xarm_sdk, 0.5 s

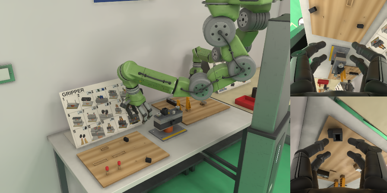R 511 -465 71, -5 17 -98, -95 -30 0, 43, tips 19 -29 146, 18 29 146, -18 29 146, -18 -29 146. L 385 307 189, -1 -26 -96, 100 -4 0, 59, tips 19 38 146, 18 -37 146, -18 -38 146, -18 37 146. Base. Camera -326 1133 762, 58 -71 -40, -78 -63 -2
right.set_servo_cartesian([511.0, -464.7, 70.6, -180.0, 10.2, -72.4])
right.set_gripper_position(287)
right.move_thumb(18.6, -29.4, 146.1)
right.move_index(18.4, 29.1, 146.3)
right.move_middle(-18.4, 29.2, 146.5)
right.move_ring(-18.4, -28.5, 146.2)
left.set_servo_cartesian([385.3, 307.4, 189.1, 179.8, 15.2, 87.6])
left.set_gripper_position(398)
left.move_thumb(18.8, 37.7, 146.4)
left.move_index(18.4, -37.4, 146.2)
left.move_middle(-18.4, -37.7, 146.3)
left.move_ring(-18.4, 37.2, 146.2)
base.move(0.0, 0.0, 0.0)

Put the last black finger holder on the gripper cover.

right.set_servo_cartesian([513.4, -466.8, 53.1, -179.9, 10.0, -72.5])
right.set_gripper_position(117)
right.move_thumb(18.5, -15.9, 146.1)
right.move_index(18.4, 15.8, 146.3)
right.move_middle(-18.4, 14.4, 146.5)
right.move_ring(-18.4, -15.3, 146.2)
left.set_servo_cartesian([385.5, 307.3, 189.0, 179.8, 15.3, 87.6])
left.set_gripper_position(400)
left.move_thumb(18.6, 38.0, 146.3)
left.move_index(18.4, -38.1, 146.1)
left.move_middle(-18.4, -38.0, 146.3)
left.move_ring(-18.4, 37.4, 146.1)
